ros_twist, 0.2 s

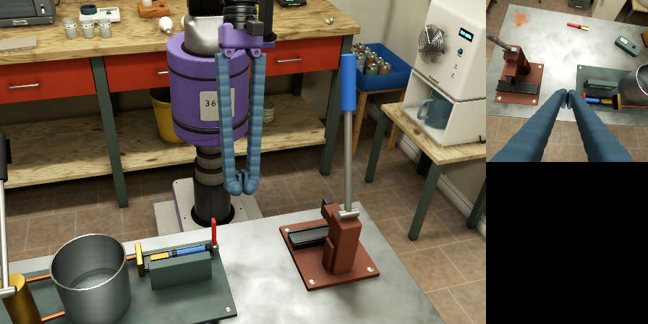R 799 -96 168, 39 -8 -92, -4 -100 8, 0. Camera 1491 -290 755, -77 22 -60, 26 97 2

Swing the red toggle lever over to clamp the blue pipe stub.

twist: {linear: {x: 0.052, y: -0.023, z: -0.123}, angular: {x: 0.00, y: 0.00, z: 0.00}}
gripper: {position: 0.000}
